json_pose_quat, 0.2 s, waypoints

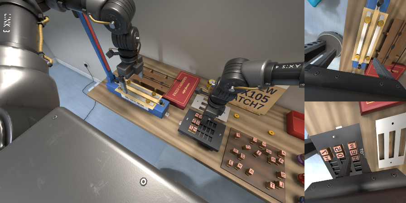R 511 -27 83, 0 0 -100, 100 -2 0, 27. L 431 331 209, 0 0 -100, 100 -2 0, 110. Base. Camera 114 38 622, 52 31 -80, 51 -86 0
{"right": {"position": [0.511, -0.027, 0.083], "rotation": [0.002, -0.713, -0.701, 0.000], "gripper": 0.027}, "left": {"position": [0.431, 0.331, 0.209], "rotation": [0.001, -0.715, -0.699, 0.000], "gripper": 0.110}, "base": [0.000, 0.000, 0.000]}

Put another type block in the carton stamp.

{"right": {"position": [0.511, -0.042, 0.099], "rotation": [0.002, -0.734, -0.679, 0.000]}}
